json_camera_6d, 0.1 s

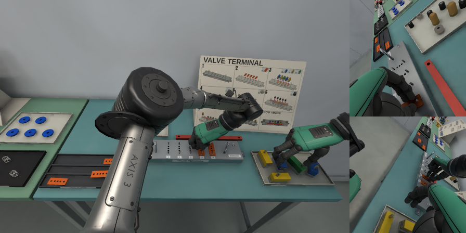R 354 134 499, -3 73 68, -100 -8 3, 68, tips 15 5 124, 24 89 126, 6 89 125, -10 40 66, -21 39 60. L 98 105 614, -5 74 68, 100 0 7, 7, tips 16 -38 123, 23 -58 123, 6 -62 124, -10 -43 56, -22 -42 51. Base. Camera 535, 4 -73 -68
{"right": {"position": [0.354, 0.134, 0.499], "rotation": [-0.075, 0.678, -0.731, -0.997, -0.076, 0.031], "gripper": 0.068, "thumb": [0.015, 0.005, 0.124], "index": [0.024, 0.089, 0.126], "middle": [0.006, 0.089, 0.125], "ring": [-0.010, 0.040, 0.066], "little": [-0.021, 0.039, 0.060]}, "left": {"position": [0.098, 0.105, 0.614], "rotation": [-0.053, -0.678, 0.733, 0.997, -0.001, 0.071], "gripper": 0.007, "thumb": [0.016, -0.038, 0.123], "index": [0.023, -0.058, 0.123], "middle": [0.006, -0.062, 0.124], "ring": [-0.010, -0.043, 0.056], "little": [-0.022, -0.042, 0.051]}, "base": [0.000, 0.000, 0.000]}

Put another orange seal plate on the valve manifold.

{"right": {"position": [0.354, 0.133, 0.500], "rotation": [-0.075, 0.677, -0.732, -0.997, -0.076, 0.032], "gripper": 0.068, "thumb": [0.015, 0.006, 0.124], "index": [0.024, 0.089, 0.125], "middle": [0.006, 0.088, 0.125], "ring": [-0.010, 0.041, 0.066], "little": [-0.021, 0.039, 0.060]}, "left": {"position": [0.098, 0.107, 0.616], "rotation": [-0.051, -0.675, 0.736, 0.998, 0.000, 0.068], "gripper": 0.000, "thumb": [0.016, -0.042, 0.122], "index": [0.023, -0.058, 0.124], "middle": [0.006, -0.059, 0.123], "ring": [-0.010, -0.042, 0.057], "little": [-0.022, -0.042, 0.051]}, "base": [0.000, 0.000, 0.000]}
